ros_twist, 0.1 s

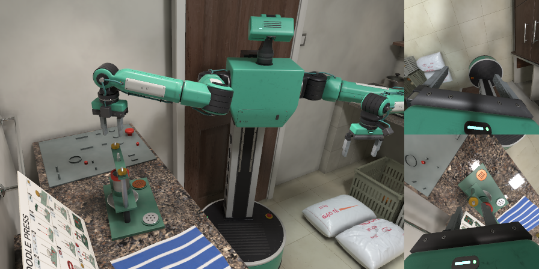R 447 -627 282, 1 0 -100, 21 98 0, 46. L 448 318 188, 0 0 -100, 0 -100 0, 110. Base. Camera 1448 -392 814, -88 7 -47, 7 100 3

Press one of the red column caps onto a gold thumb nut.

right_twist: {linear: {x: -0.090, y: -0.076, z: -0.005}, angular: {x: -0.07, y: 0.03, z: 0.59}}
right_gripper: {position: 0.046}
left_twist: {linear: {x: -0.002, y: 0.003, z: 0.000}, angular: {x: 0.00, y: 0.00, z: 0.00}}
left_gripper: {position: 0.110}
cmd_vel: {linear: {x: 0.000, y: 0.000}, angular: {z: 0.00}}
